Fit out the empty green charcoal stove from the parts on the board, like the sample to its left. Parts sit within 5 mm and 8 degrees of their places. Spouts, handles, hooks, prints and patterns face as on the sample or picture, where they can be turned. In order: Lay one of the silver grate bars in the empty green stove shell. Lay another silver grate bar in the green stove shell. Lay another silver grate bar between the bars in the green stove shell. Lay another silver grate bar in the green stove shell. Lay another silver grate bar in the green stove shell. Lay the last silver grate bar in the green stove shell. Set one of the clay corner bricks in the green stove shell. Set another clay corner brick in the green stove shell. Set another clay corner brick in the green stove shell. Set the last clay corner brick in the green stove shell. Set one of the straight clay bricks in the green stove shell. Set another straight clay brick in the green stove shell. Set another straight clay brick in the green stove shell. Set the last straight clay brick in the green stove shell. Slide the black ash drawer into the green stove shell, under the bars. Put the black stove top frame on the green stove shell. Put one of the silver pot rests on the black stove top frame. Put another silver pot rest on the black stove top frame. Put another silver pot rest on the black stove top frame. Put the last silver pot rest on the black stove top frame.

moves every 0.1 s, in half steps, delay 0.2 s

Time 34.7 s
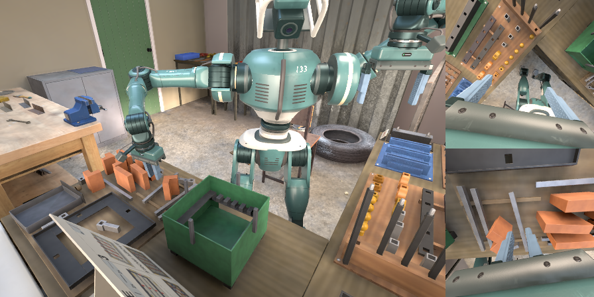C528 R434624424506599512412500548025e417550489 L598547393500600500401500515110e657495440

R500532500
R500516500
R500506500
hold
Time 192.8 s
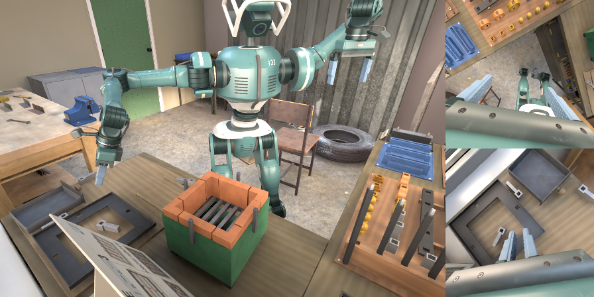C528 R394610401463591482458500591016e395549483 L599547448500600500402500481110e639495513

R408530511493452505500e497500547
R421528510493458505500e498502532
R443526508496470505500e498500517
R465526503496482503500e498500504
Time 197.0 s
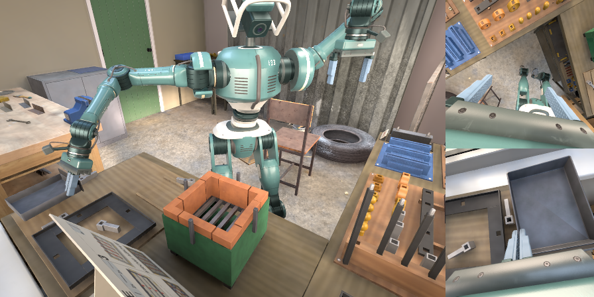C528 R368623404472587459418501557003e394549497 L599547448500600500402500481110e639495513

R607464490
R607464490499498502500
R608464493
R609462496
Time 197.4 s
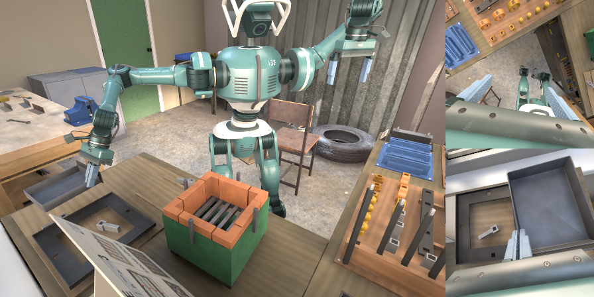C528 R390614402472587459418500557003e394549497 L599547448500600500402500481110e639495513

R610462498
R609462500
R608464502
R610464503
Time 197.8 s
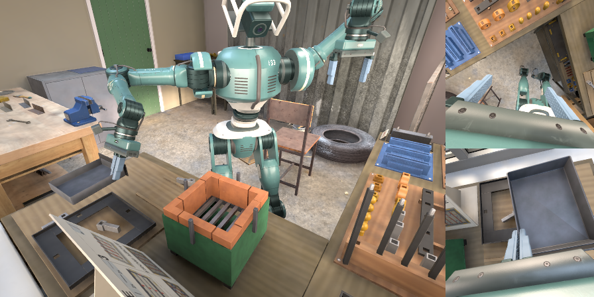C528 R412606401472587459418500557003e394549490 L599547448500600500402500481110e639495513

R608462506
R607462508e523498418
R608462511e532490411 Le503498499
R609464513e541486407
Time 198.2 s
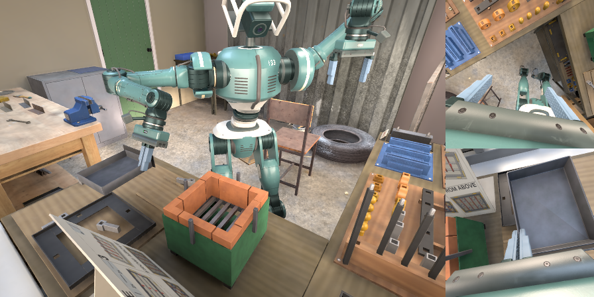C528 R433600402472586458418501557003e396549477 L599547448500600500402500481110e639495513

R610466516e550482402
R609470518
R608478520
R609486522500496500500
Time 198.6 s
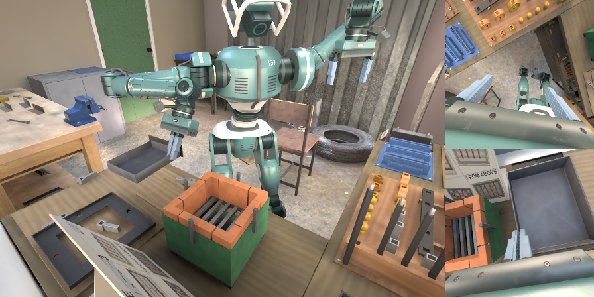C528 R458591405472586458418501557003e405547457 L599547448500600500402500481110e639495513

R611494528e591468415
R612496530502498501500e605446422
R609498531e617426435
R608498533e625422450
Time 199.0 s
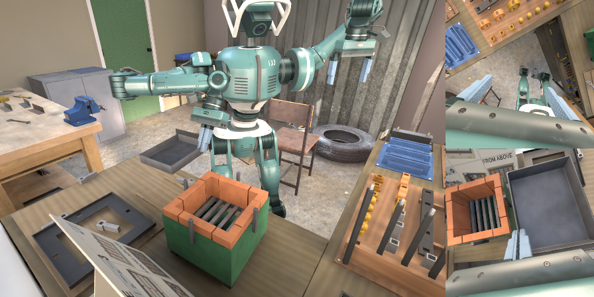C528 R479588409473586458417501556003e421543438 L599547448500600500402500481110e639495513

R608498535e629424465
R605498536e630450475
R606498538e627470482
R605500540e627468495
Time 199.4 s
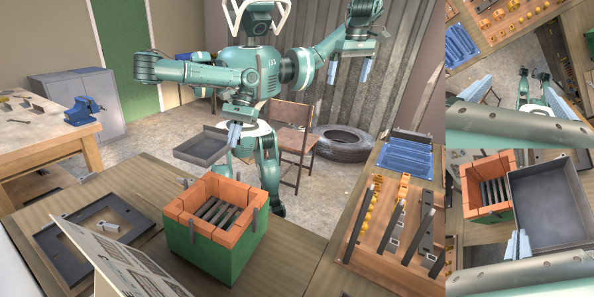C528 R505588416473587458417501556003e447527427 L599547448500600500402500481110e639495513

R593510537e615476503
R574524530e595500502
R547550518e564526496
R521568508e541538493
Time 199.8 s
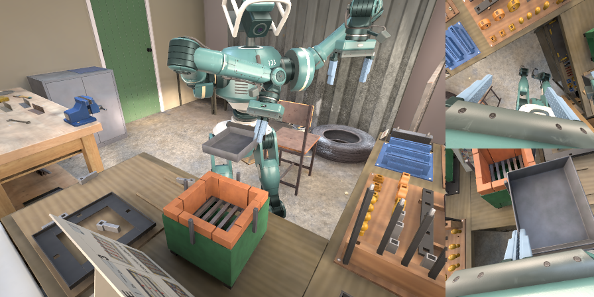C528 R527589424473586458417501556003e473521425 L600547448500600500402500481110e639495513

R504564502
R499548502
R499528502
R499514502
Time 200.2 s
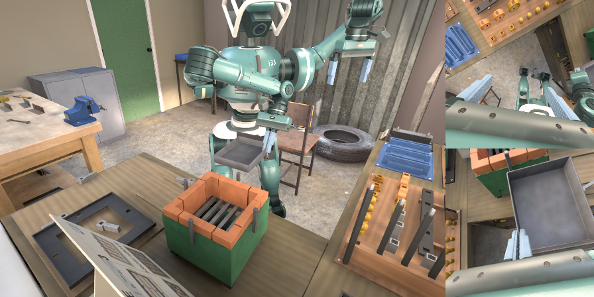C528 R533601426474587458417502555003e482528423 L599547448500600500402500481110e639495513

hold
R500498500500500504500
hold
hold
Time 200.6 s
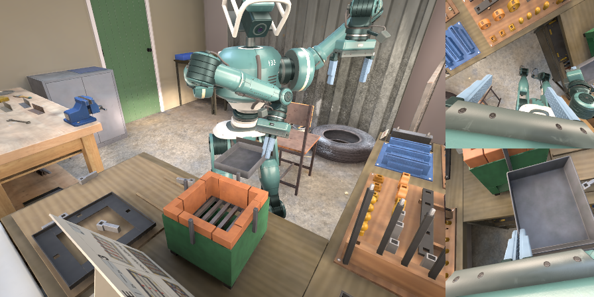C528 R533606427474587458417502555003e483530423 L599547448500600500402500481110e639495513

hold
R502510492
R506526483
R516550468
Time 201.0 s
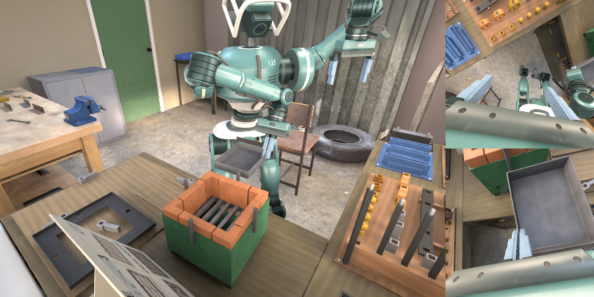C528 R533606426473586458417501555003e484530423 L599547448500600500402500481110e639495513

R522568455501498503500
R523576449500498504500
R521574452
R514560462
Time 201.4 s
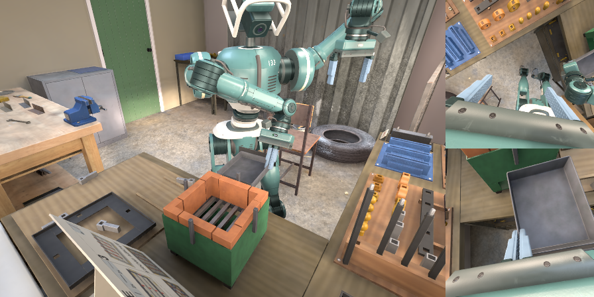C528 R535614421473586458417501555003e486537422 L599547448500600500402500481110e639495513

R506546470
R495532473
R485520471
R476508466
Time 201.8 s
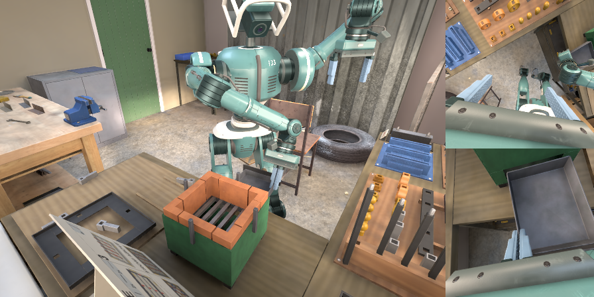C528 R539630411472586458416500555003e490546422 L600547448500600500402500481110e639495513

R468500456
R459496438
R450498424
R450498424
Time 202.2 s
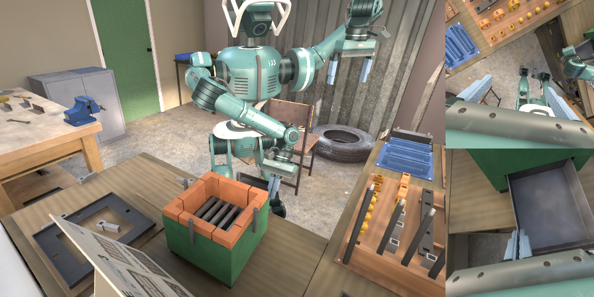C528 R536633405472586458416500555003e486547421 L600547448500600500402500481110e639495513

R455498433
R466498450
R476500466
R487502480
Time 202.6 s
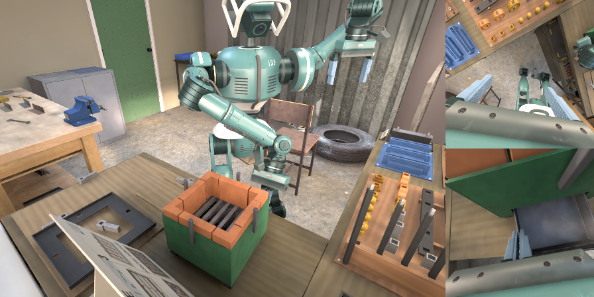C528 R525633388472586458416500555003e476546420 L599547448500600500402500481110e639495513

R492504489500500500510
hold
hold
hold
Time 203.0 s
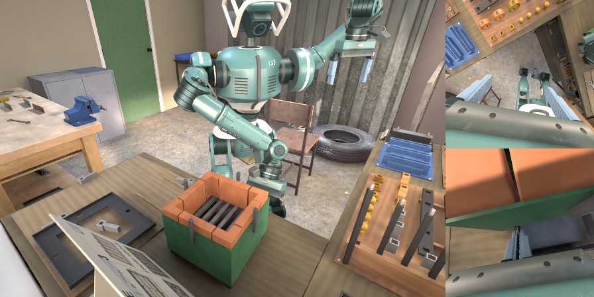C528 R521634382473586458416500555006e474547420 L600547448500600500402500481110e639495513

hold
hold
R504490506
R509474513
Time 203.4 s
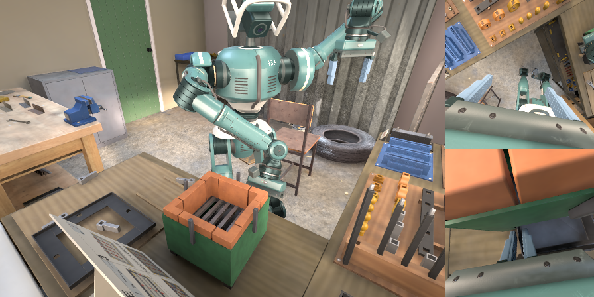C528 R521634383472586458416500555013e474547420 L600547448500600500402500481110e639495513

R515454523
R520444532498500499500
R513454542
R503472553500502500487
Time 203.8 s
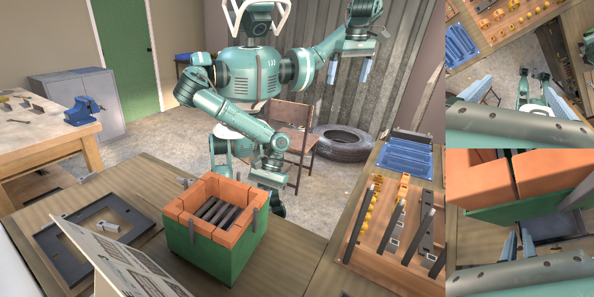C528 R523627386472586457416500555013e474544420 L599547448500600500402500481110e639495513

R493490573
R488504588e504488502
R484526579
R483546558
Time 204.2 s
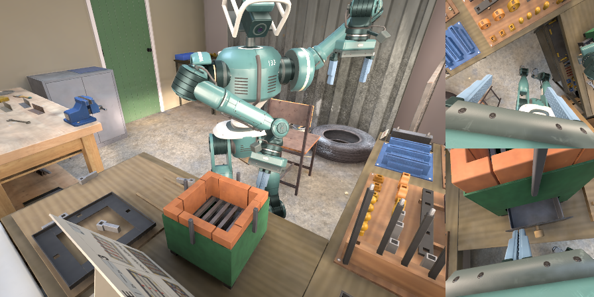C528 R524622399473586457417501555000e473539420 L599547448500600500402500481110e639495513

R484552532
R487544509
R484526488
R477510473
